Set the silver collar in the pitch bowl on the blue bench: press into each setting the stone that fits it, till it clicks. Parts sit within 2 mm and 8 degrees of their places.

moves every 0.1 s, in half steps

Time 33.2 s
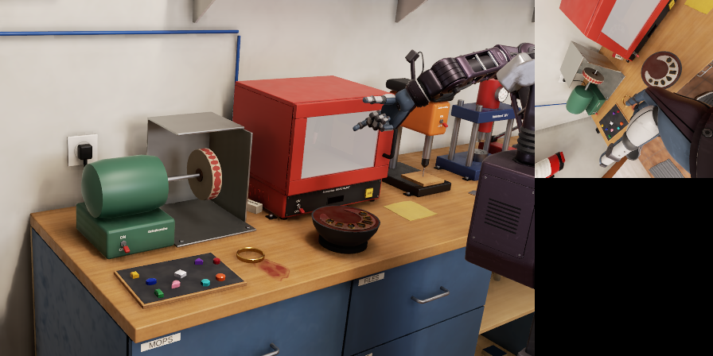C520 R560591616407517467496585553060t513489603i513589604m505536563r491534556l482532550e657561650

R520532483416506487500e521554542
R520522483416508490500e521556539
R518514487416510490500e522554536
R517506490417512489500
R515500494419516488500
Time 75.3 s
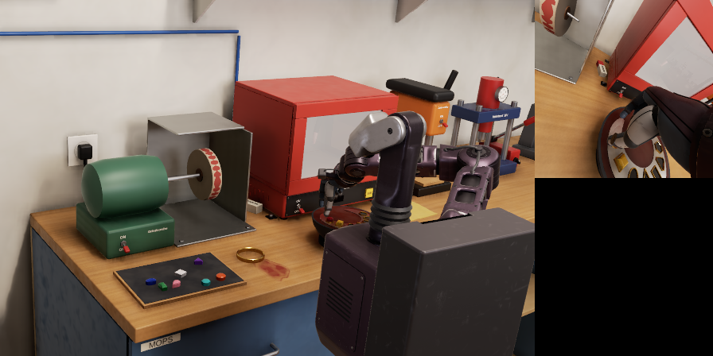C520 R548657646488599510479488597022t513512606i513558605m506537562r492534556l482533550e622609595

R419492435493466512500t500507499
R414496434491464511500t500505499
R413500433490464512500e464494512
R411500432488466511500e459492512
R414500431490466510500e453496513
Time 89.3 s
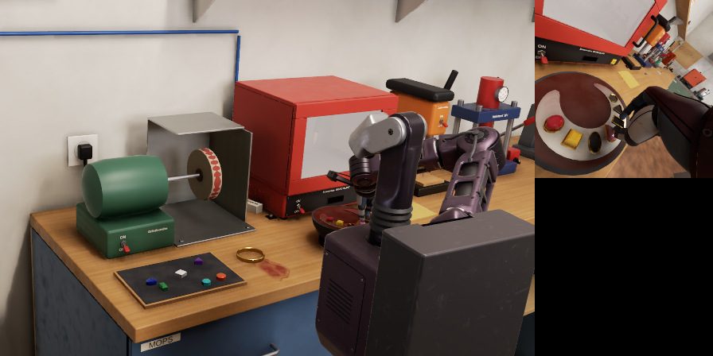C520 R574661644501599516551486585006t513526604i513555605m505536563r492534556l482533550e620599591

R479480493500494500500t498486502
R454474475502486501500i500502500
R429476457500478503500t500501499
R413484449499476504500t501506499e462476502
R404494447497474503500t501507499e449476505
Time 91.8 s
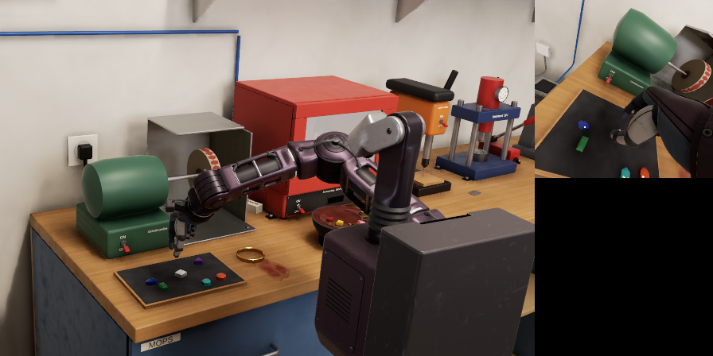C520 R459666582484598493458500591013t513521605i513557605m505536563r492534556l482533550e541608582

R448544472499490502500e461580491
R468536482e478562495
R485526490e487540497
R495514496e494524501
R500508497e502518504
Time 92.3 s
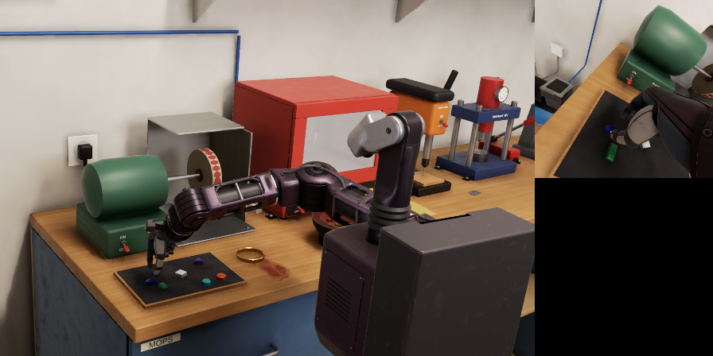C520 R451674578484598491454500589013t513521605i513557605m505536563r492534556l482533550e535622581

Re503518505
hold
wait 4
R501500498
R503500500
hold
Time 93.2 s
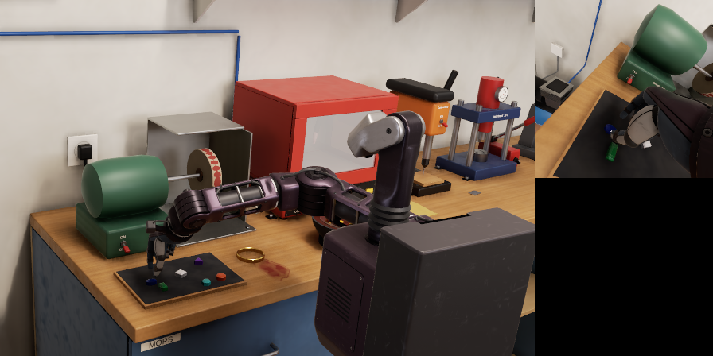C520 R452674578483598491454500589013t513521605i513557605m505536563r492534556l482533550e535624582

hold
hold
R498508496500494500500
R498518493500490500500
R498526493500490500500
R498526496500492500500e503528505
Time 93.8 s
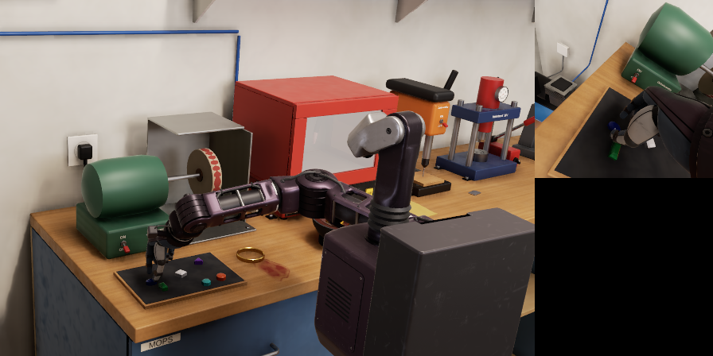C520 R451677578484598491450500587013t513521605i513557605m505536563r492534556l482533550e535626582

R500520497500494500500e505532507
R500512497e500526503
hold
hold
hold
R500500500t500504500i500495500
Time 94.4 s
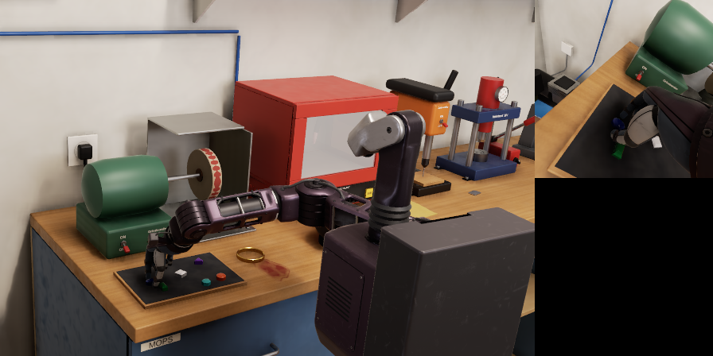C520 R451681577484598490448500585013t513521604i513557605m505536563r492534556l482533550e536631583

hold
Rt500505500i500495500
Rt500505500i501495500
Rt500505500i501495500
Rt500505500i501495500
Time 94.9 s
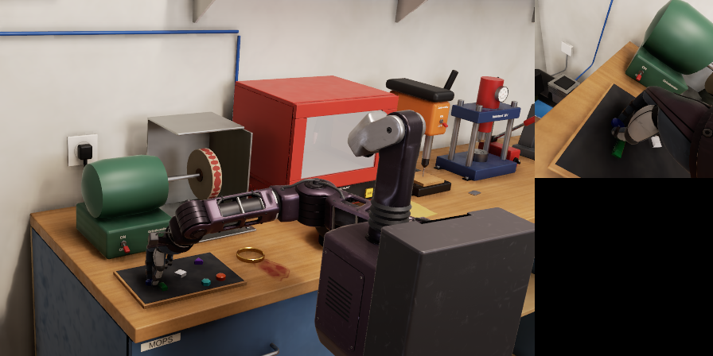C520 R451680578484598490448500585005t513526605i513551606m505536562r492534556l482533550e536631583

Rt500504499i500496499
Rt500508497i501492497m500500498r500500498l500500498
R500500497m500500497
R500496497t500508498i501493498r500500497l501500498
R501488498t500507499i501494499m500500497l501500498
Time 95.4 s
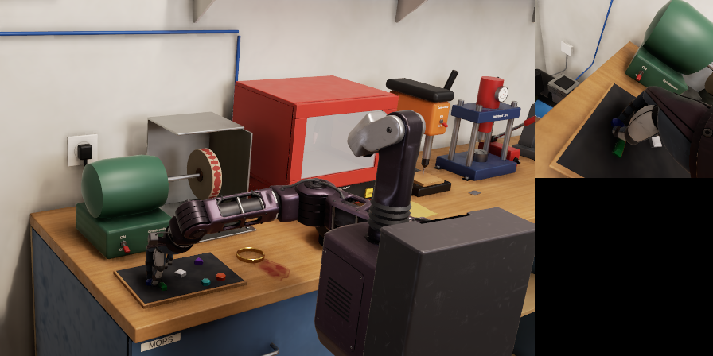C520 R451681578484598490448500585003t513527604i513549605m505536560r492534554l482533548e536631583

R501478498r500500498
R501476498m500500498l500501499
R500478497r499501499
R501486498
R501492498
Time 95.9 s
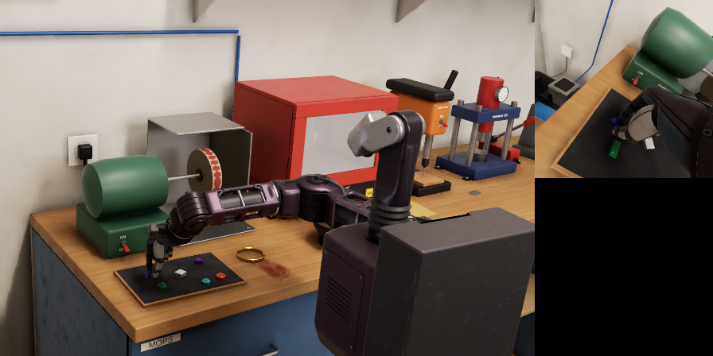C520 R451676578484598490448500585003t512527605i513550606m506536558r492534552l482534546e536629583

hold
hold
hold
R509488502500498500500
R521476509500494500500
R539462519500486500500
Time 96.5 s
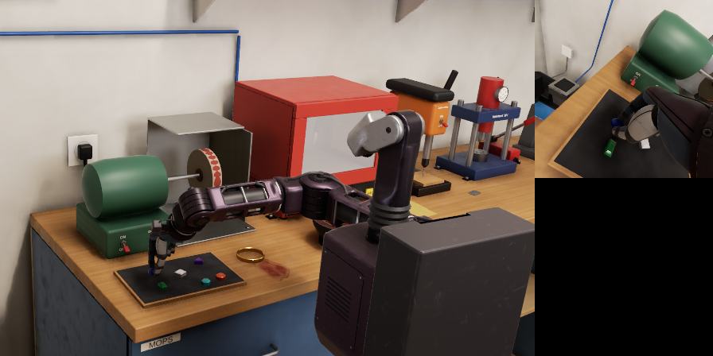C520 R452674578484598490447500585003t512527605i513550606m506536558r491534552l482534546e538627585

R552452528500482500500t502506498e562458544
R570448537500478500500e581444549
R581452543500474500500e597456552
R590460548500470500500e607478552
R591466550500470500500t501507498i501493497r500501499e610494546
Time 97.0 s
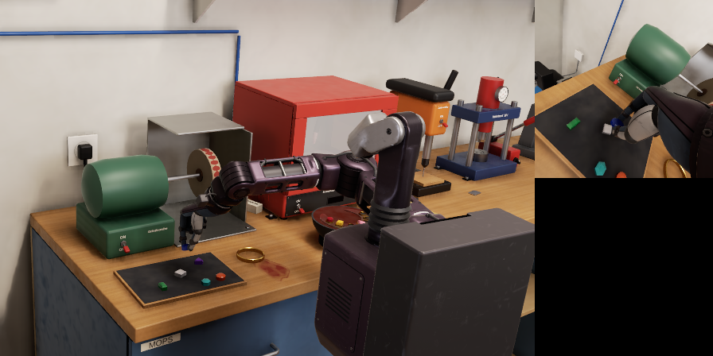C520 R471662589486598487430500571003t514527605i513550606m506536558r491534552l482534546e559618597

R594474549498470499500i501492497m500501499l500500499e612498538
R594478549498472499500t501509498i501491497m500501498r500501498
R596484551500472500500l500500498
R596488551500470500500m500500498r500500498
R596492551498470499500l500501499
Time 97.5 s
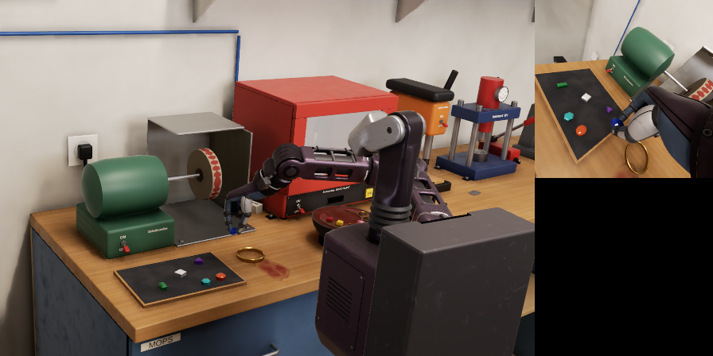C520 R496657602490598484414499551003t514527605i513549606m506537556r491535549l482534545e588620604

R593496551500470497500t500509497
R594498552501470498500t500508498
R596498551500470500500t500507498i501493498e579518490
R596498551500472500500t500506498i501494498m500500501r500500501l501499501e571512486
R596500551501472498500m500500502
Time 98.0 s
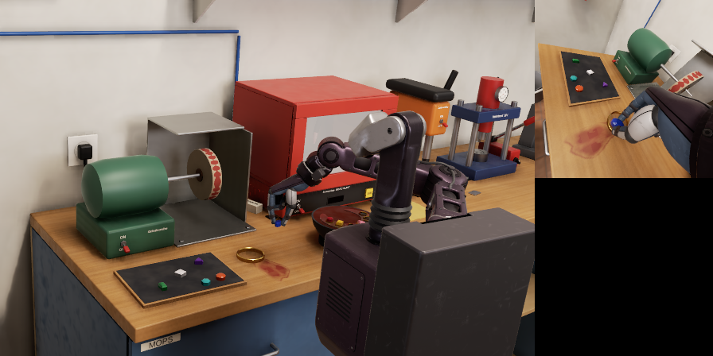C520 R521656616494598481404500527004t513527605i513550606m506537555r491535549l482534544e609625603

R593500551501470498500
R593500551501470498500r500500501l500500501
R596500551501472498500e537504487
R596500551501472498500t501507499i501492498e527490489
R596502551500472500500t501508498e518474491
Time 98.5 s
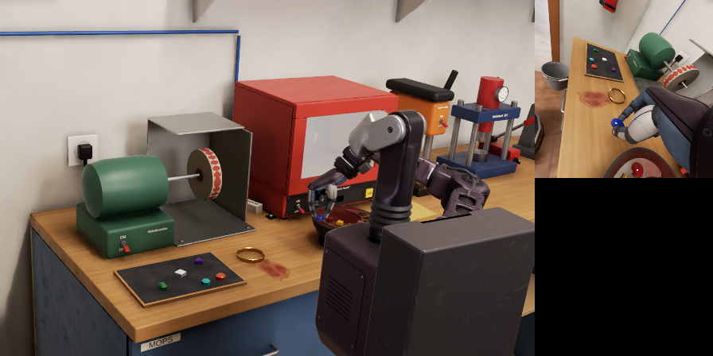C520 R546656629499598481400500503004t513527605i513550606m506537557r492535550l482534546e620627599

R591504550500474500500t501509498i501491497m500500499r500500499l500500499e509466492
R578506541501482498500m500500498e504460493
R561510533501488498500i502491497r500501498e499464494
R539514519501494498500l500501499e500480497
R519516508501496498500t501507498i501493498e498492499
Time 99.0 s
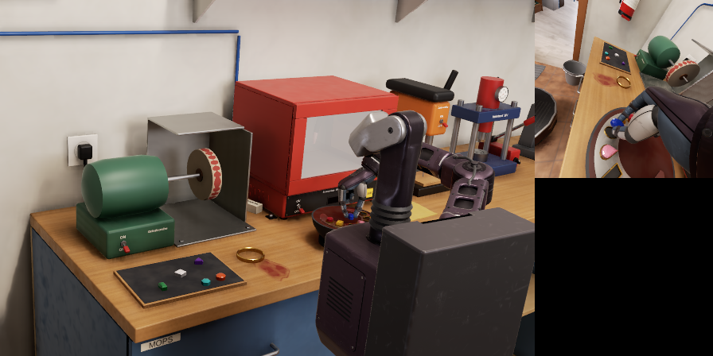C520 R564659639502598480401499488003t513527605i514549606m506537555r492536549l482534545e621619598

R506514502t501506498i500494498m500500501r500499501l501500500
R500508500l501499501
Rm500500502
Rr500500501l500500501
hold
R500500497
hold
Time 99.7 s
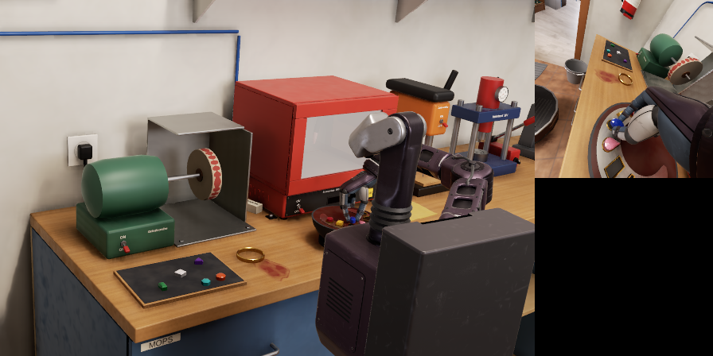C520 R565661640503598481401500487004t513527605i513549606m506537557r492535550l482534546e621619598

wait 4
R498498496
hold
hold
hold
R495502496500498500500
R494506495
R495512493500498500500
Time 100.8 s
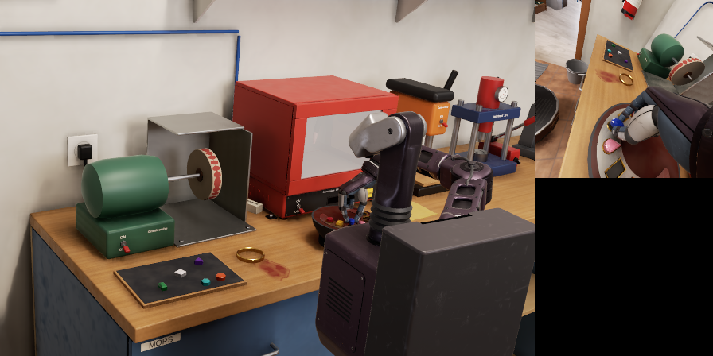C520 R565662640503598481401500486004t513527605i513549606m506537557r492535550l482534546e621620598

R498514496
R499508494
R498502493
R497498495
R494498498
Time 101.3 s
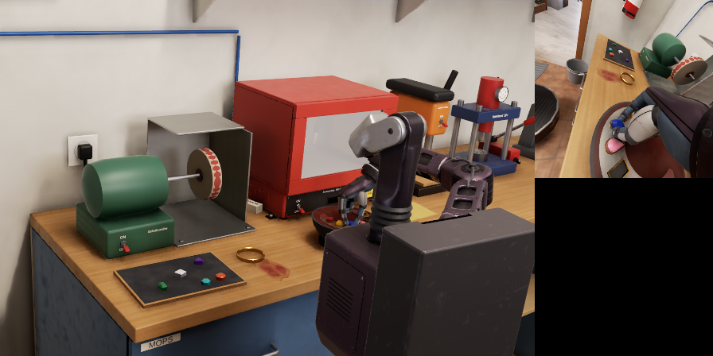C520 R565664639503598481401500486004t512526605i513549606m506537557r492535550l482534546e621621598

R496500502
R500500503t502508498i501494498
R503498500t501510498i501494498m500500499
R504498495t501508499i501495499
R501500496t500507499
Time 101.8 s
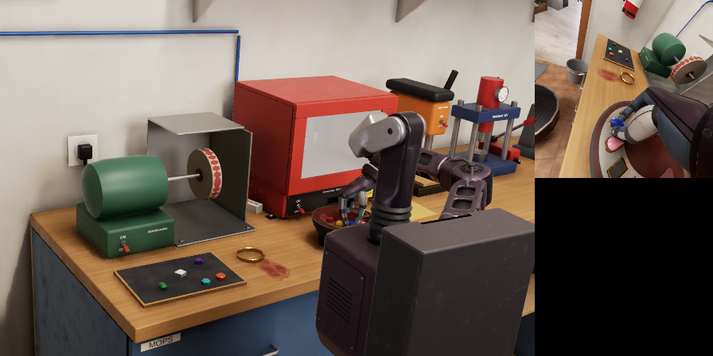C520 R565664640503598481401500486004t513527605i513550606m506537556r492535550l482534546e621621598

R498500496i501494498m500500501
R495502496
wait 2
Rt501508498i501493498
Rt501509498m500500499
Rt501504499i501496499
R498498496t500499500i500501500m500500501
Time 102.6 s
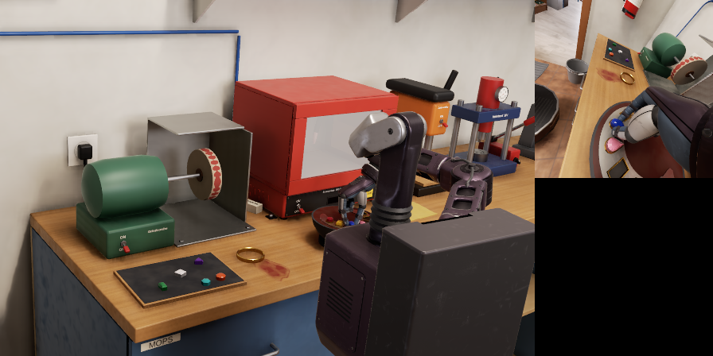C520 R565664640503598481401500486004t513526605i513549606m506537556r492535550l482534546e621621598

R498498496503500500500t500498500i500502500m500500501
R500496497t500496500i499504500
R500490497505500504500t500496500i499504500
R500480497506500508500t500498500
R497476495508502512500t500501500i500502500m500500502r500500502l500499502
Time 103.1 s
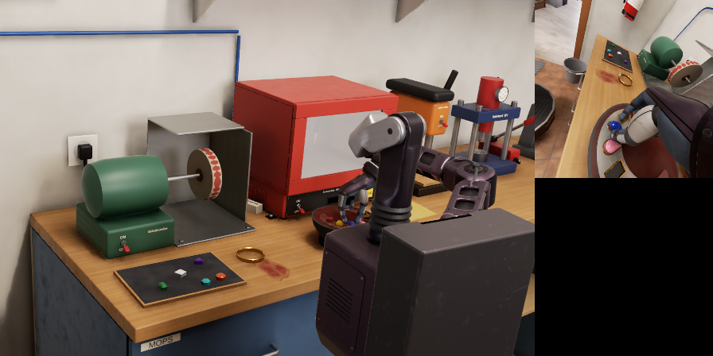C520 R565662639500599484401498486011t512522605i513553606m506537558r492535550l482534546e623620597

R491478492510502516500m500499503r500500503
R484486492509502518500t500502499m500499503l501499502
R482496493509502515500m499500503l501499502
R487508494505500509500r500500502l500500501
R493514496l500500501
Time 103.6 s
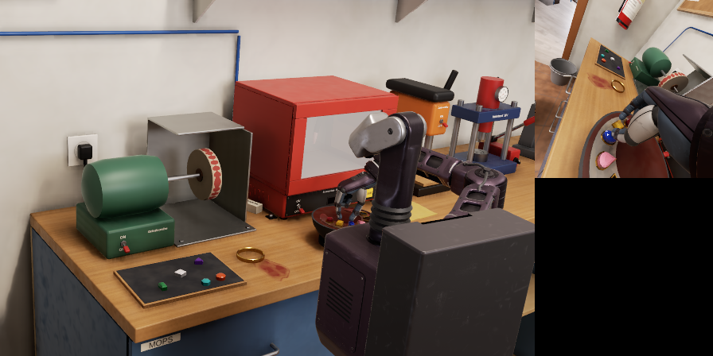C520 R561660638488599491402487487009t513524604i513554606m505537562r492535554l482532549e628622595

R495516496l500500501
R498520496r500499501
R498528499
R497532500t501500501
R496536499
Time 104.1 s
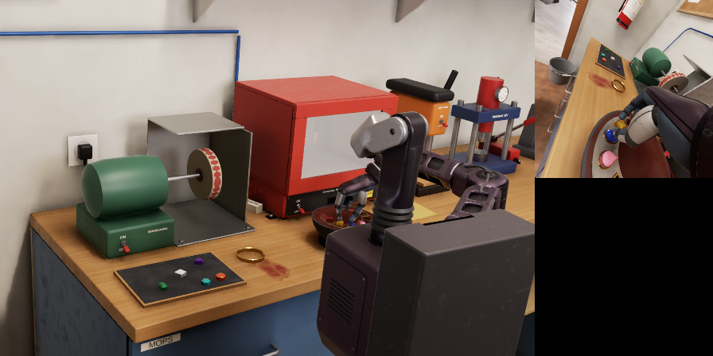C520 R562661638487599492402486487007t512526603i513554606m505537562r492534555l482532550e628623595

hold
Rt502498502
R494536501497500500500t502497502
hold
R493532499t502496502
R493512499e501496498
R488492498496500499500t503491503i500504500
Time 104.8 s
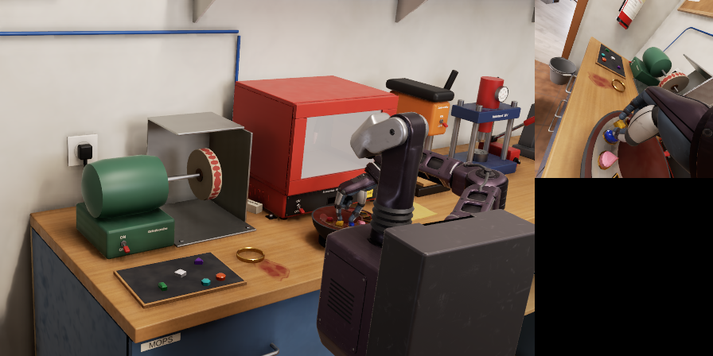C520 R561661638488599492402487487007t512525604i513554606m505537562r492534555l482532550e628622595

R472478493493506499500t503490502
R452470483488512498500
R426476473484516494500t499500499
R407486468481516495500
R396496466480518496500t498503499e445478519
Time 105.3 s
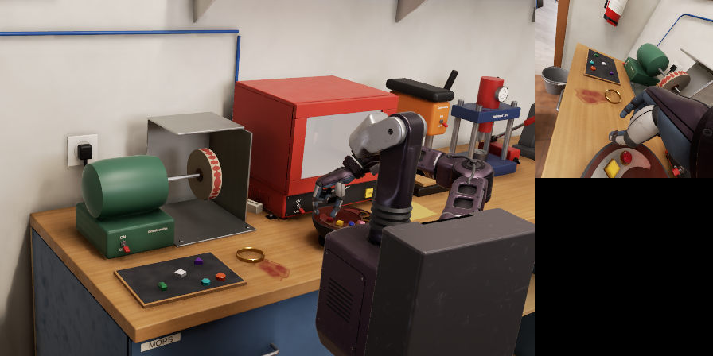C520 R544656633490597480401490499016t513518605i513558606m505537562r492534555l482532550e620618598

R393500466480520496500
R393500463480518496500
R393502463480518496500
R393502463478518498500
R393504463480518499500
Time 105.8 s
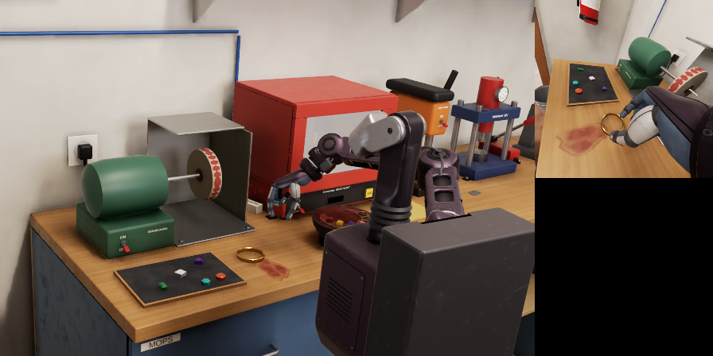C520 R517656624489592463402495517015t513519605i513558606m505537562r492534555l482532550e603615602

R394508465482518500500
R394512465482518500500
R396518463480516502500
R396524463482516503500
R402540465485514503500
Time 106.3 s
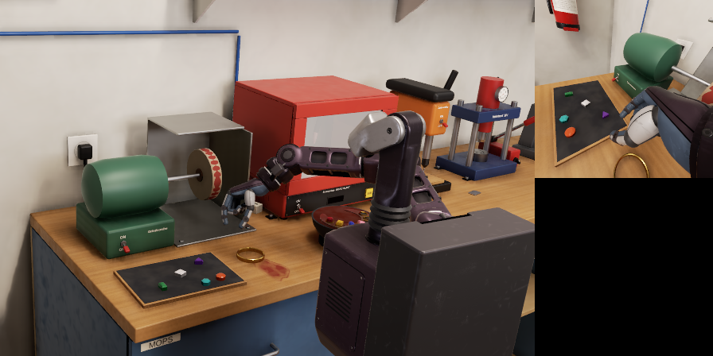C520 R492660615483586451405498530015t513519605i513558606m505537562r492534555l482532550e583618604

R410552467486512501500
R432556475490510502500
R453554482493506502500
R475540490
R487528494499502502500
